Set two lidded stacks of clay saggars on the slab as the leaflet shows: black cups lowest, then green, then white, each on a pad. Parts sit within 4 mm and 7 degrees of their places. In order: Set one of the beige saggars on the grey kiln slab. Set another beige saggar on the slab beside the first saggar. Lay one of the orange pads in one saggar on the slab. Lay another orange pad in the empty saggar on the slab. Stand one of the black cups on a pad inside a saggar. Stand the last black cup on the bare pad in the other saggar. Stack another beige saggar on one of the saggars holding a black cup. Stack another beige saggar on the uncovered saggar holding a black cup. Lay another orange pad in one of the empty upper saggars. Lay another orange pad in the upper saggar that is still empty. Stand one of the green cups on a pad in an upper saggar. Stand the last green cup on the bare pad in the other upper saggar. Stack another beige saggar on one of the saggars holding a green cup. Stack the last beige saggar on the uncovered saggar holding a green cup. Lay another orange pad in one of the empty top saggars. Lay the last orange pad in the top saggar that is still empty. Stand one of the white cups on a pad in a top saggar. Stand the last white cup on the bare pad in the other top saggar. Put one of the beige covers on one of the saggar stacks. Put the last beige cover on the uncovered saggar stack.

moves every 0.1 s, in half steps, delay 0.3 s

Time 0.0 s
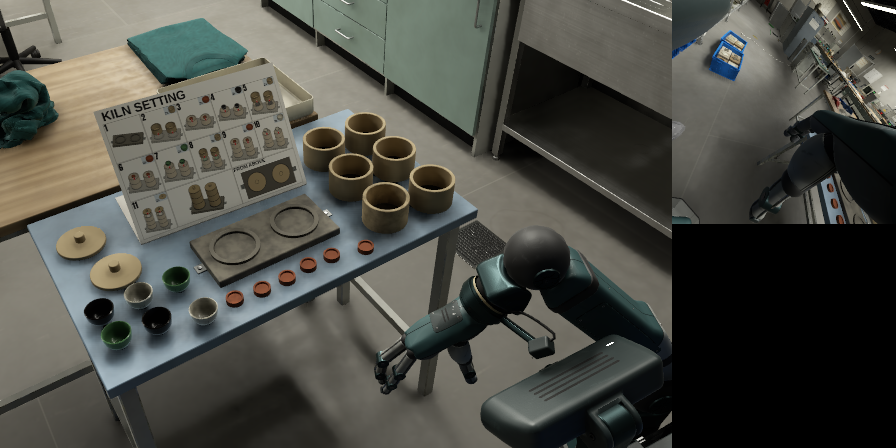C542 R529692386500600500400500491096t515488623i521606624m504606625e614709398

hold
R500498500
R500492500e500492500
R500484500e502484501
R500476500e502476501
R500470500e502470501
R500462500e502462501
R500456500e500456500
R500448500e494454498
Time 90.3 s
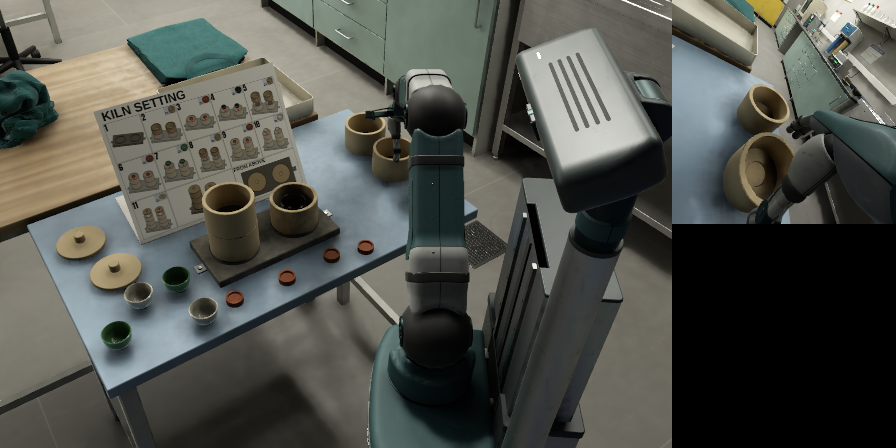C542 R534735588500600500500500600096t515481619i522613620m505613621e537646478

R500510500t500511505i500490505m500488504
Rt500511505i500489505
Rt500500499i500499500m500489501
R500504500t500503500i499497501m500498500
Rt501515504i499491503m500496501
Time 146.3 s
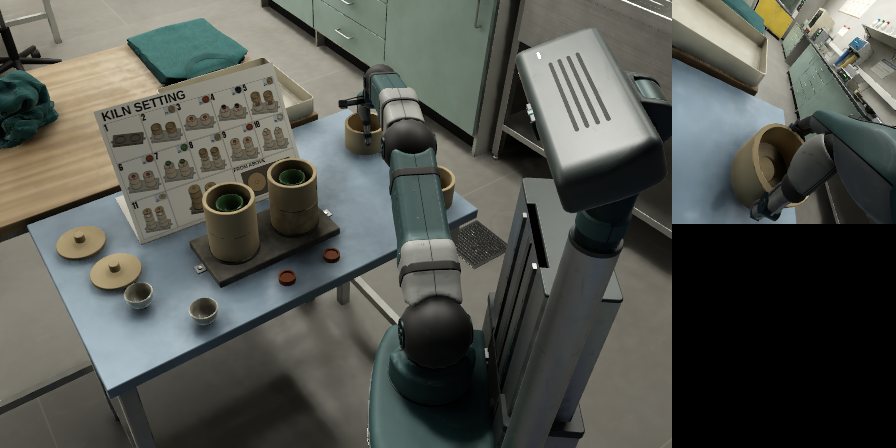C542 R517742615500600503492497600096t515489622i522609623m504603625e530675498

R500478500
R500456500
R500434500
R500408500t498521502i499476506m501483500
R499396498
R492396490502498501500
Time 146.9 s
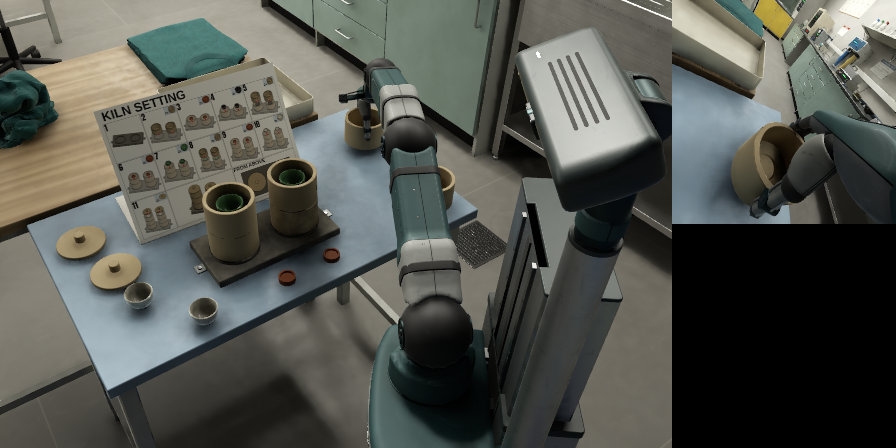C542 R517736615500600503492497600096t516490623i522611621m503605625e530674498

R485406477
R470424457500494500500
R457446437500492500500
R444462421500490500500t497520502i498475506m502483501
R440472414500488500500
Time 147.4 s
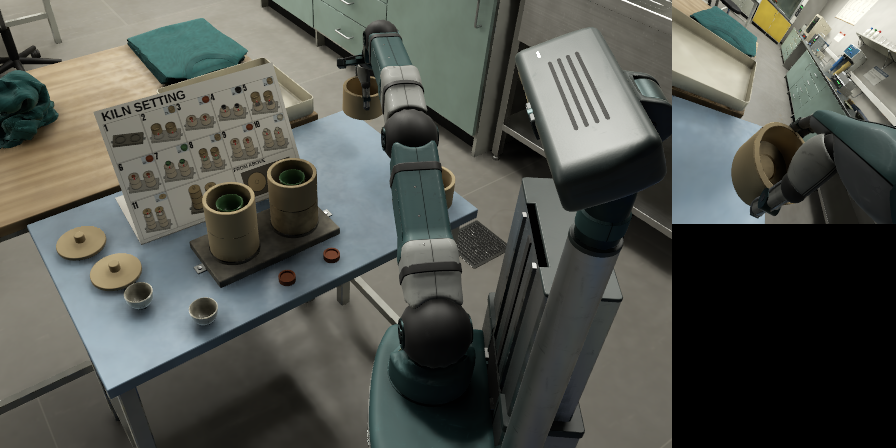C542 R515712613499600504491496600096t516491623i522611621m504606625e530667495

R435476410500488500500
R435476410500488500500
R435476410498486499500
R435476410498486499500
R435476410498486499500
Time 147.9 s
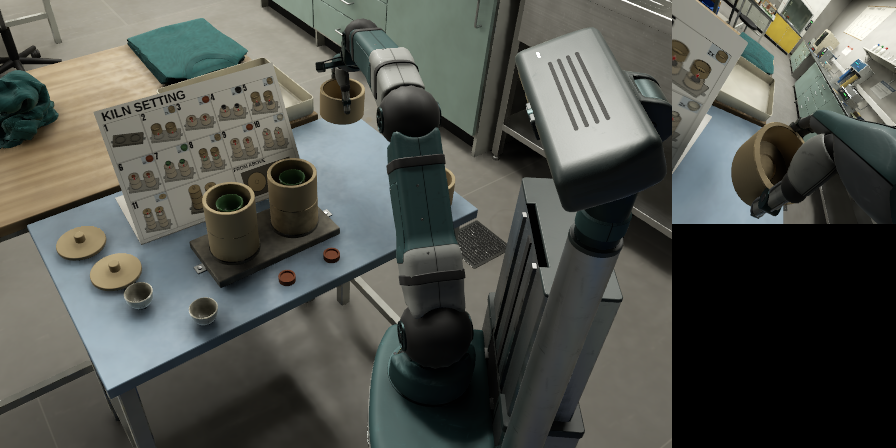C542 R502705594499600504482496598096t515491623i522611622m504606625e527646477

R435476410500486500500
R433476410500484500500
R432476412498484499500
R433476410498482499500t497519502i498474506
R433476410498482499500
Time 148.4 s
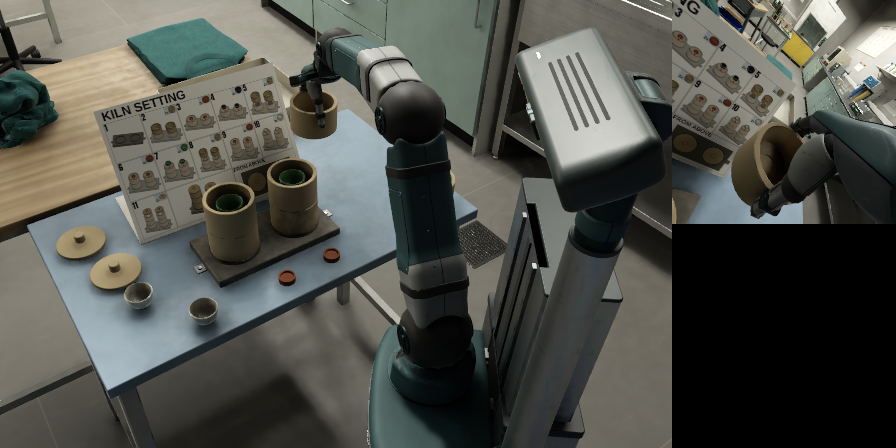C542 R484699569499600505468495595096t515491623i522611622m504606625e525633459

R433476410500482500500
R433476410499482502500
R433476410498480499500
R433476410498480499500
R432478412500480500500
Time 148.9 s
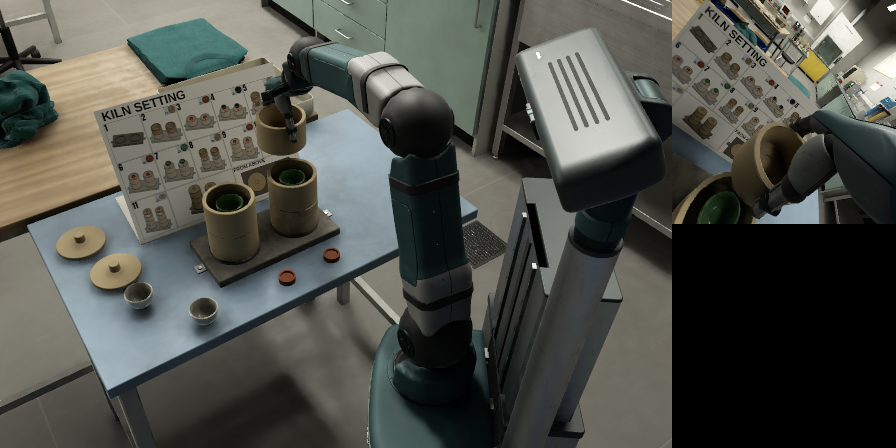C542 R469694548499600504455496589096t515491623i522611622m504606625e525627444

R434478412499480502500
R438484420498480499500t498518502i498473506
R445494427498482499500
R457514445500486500500
R469532461499490502500
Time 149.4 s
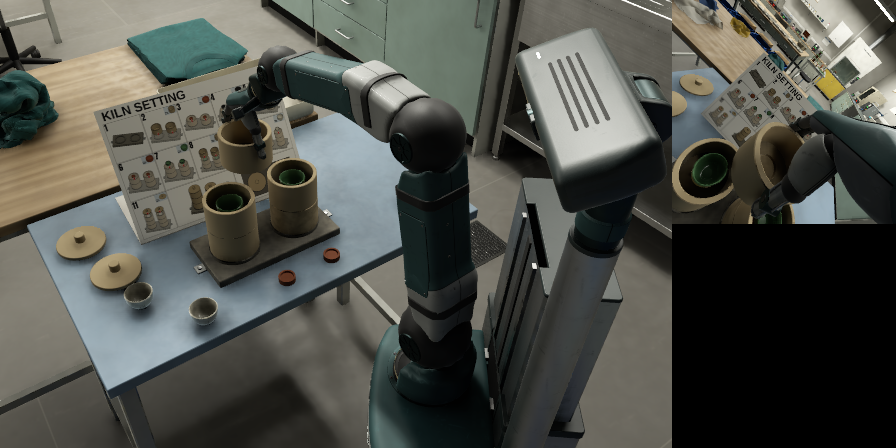C542 R453689526498600504440496580096t514491623i522611622m504606625e528625433

R481540476
R489538487
R495526495500498500500t499517502i498472506
R499516498
R500504500500500500500
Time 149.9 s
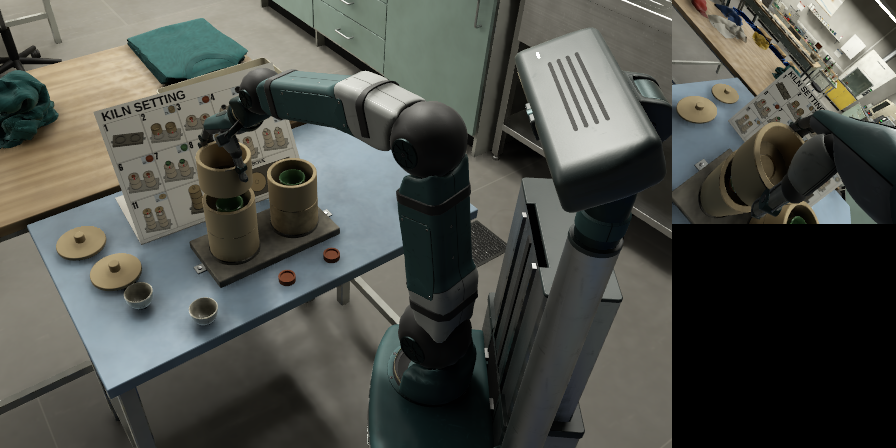C542 R444695513497600503431496572096t515491623i522610622m505606625e528624430

hold
hold
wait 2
R502504499
R502510499t499517502i497471506
R502516499
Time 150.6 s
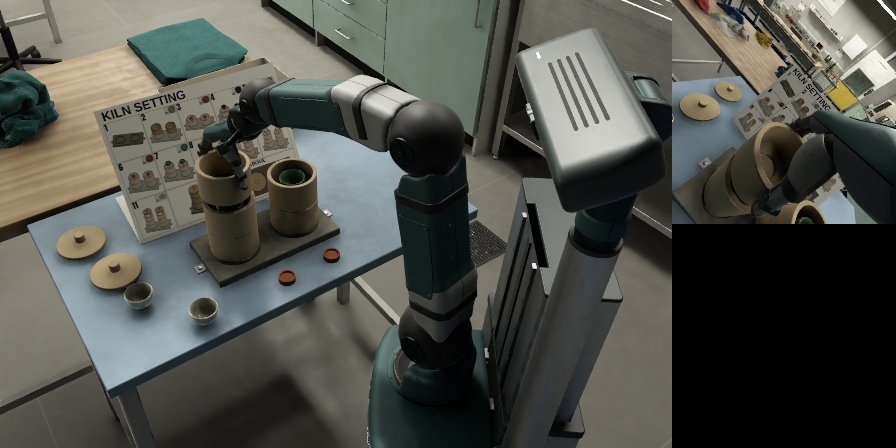C542 R443698512497600503431496572096t515490623i522610622m505606625e527625431

R502520499
R502516499
R500512500t499511502i498478505m501487500
R500508500t500504501i499493503m500496501
R500506500t500499500i500501500m500501500
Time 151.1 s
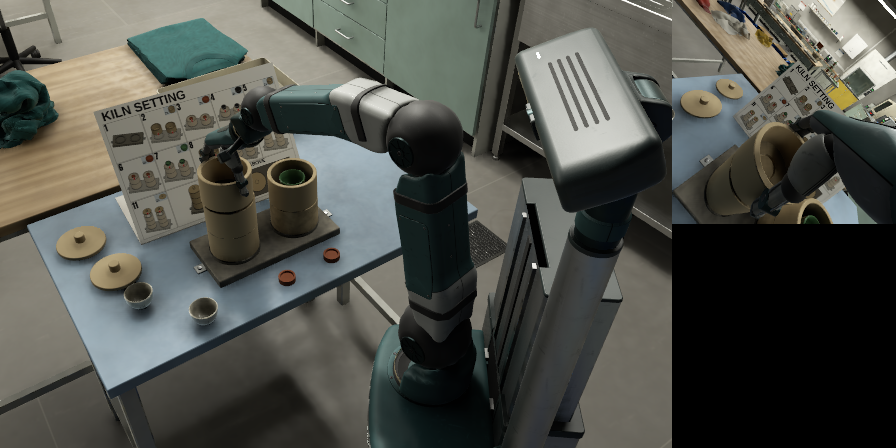C542 R444702512498600503431496572096t515490623i522610622m504606625e526625431

Rt500498500i500503498m500504499
Rt500497499i500503497m501505497
Rt500493496i499505495m501507495
Rm500504497
R500502500t500497498i499501500m500501500
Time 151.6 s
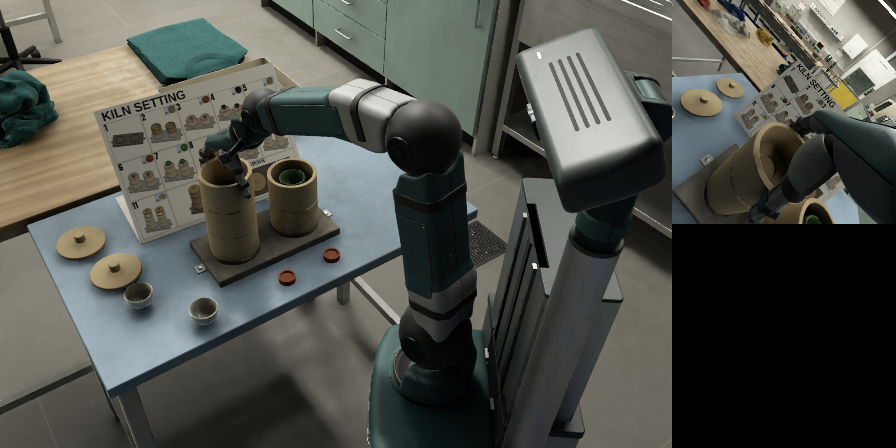C542 R444703512498600503431496572096t515485622i522614620m504608625e526625432

Rt500501500i500495503
Rt500503501i500493505m500498501
Rt500502501i500494504
Rt500499500i500499501m500501499
hold
